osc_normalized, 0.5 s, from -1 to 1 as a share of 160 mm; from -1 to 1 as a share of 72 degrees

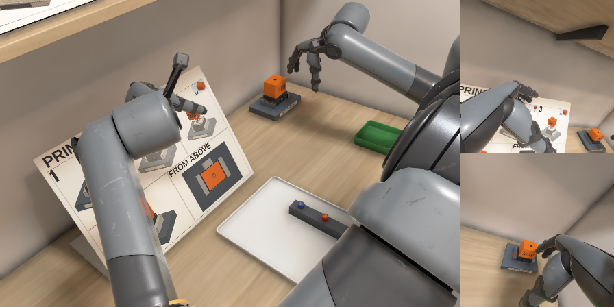R 554 -356 146, 12 4 -99, 91 -42 9, 88, tips 17 -6 124, 28 99 125, 6 99 125, -13 40 67. L 558 106 308, 16 -81 -56, -99 -16 -5, 96, tips 17 13 122, 29 -106 123, 6 -107 125, -18 -107 121. Base. Camera 56 504 684, 53 -57 -63, -77 -63 -7

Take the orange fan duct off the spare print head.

[0.130, -0.085, -0.058, 0.114, -0.157, -0.380, -0.84, 0.000, 0.000, 0.000, 0.000, 0.000, 0.000, 0.000, 0.000, 0.000, 0.000, 0.000, 0.000, 0.000, 0.000, 0.000, 0.000, 0.000, 0.000, -1.00, 0.000, 0.000, 0.000, 0.000, 0.000, 0.000, 0.000, 0.000, 0.000, 0.000, 0.000, 0.000, 0.000, 0.000, 0.000]
